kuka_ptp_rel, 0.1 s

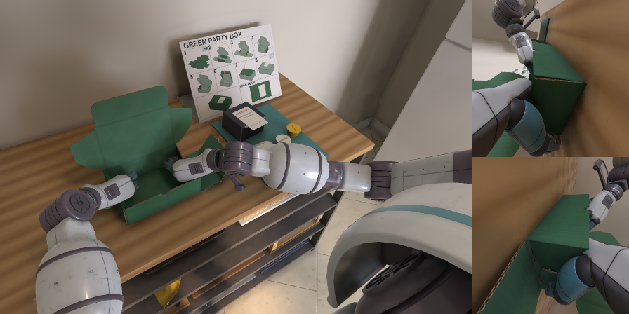R joints 41 18 -56 98 5 -44 -38, 713 109 889, 84 -14 -53, 12 99 -7, 0, tips 18 47 152, 30 65 154, 6 64 154. L joints 22 39 -9 94 81 -52 -105, 713 328 892, 73 -4 -68, -2 100 -8, 45, tips 21 -29 153, 30 -99 155, 6 -90 154. Torso joints 556. Base. Camera 64 425 1650, 54 -46 -71, -57 -82 9

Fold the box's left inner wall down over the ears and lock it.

L: PTP_REL {A1 0.41, A2 0.30, A3 -0.47, A4 -0.02, A5 -0.73, A6 -0.51, A7 0.81}
L: GRIP(40.6)
L: SET_thumb({thumb_x 0.2, thumb_y -1.2, thumb_z 0.0})
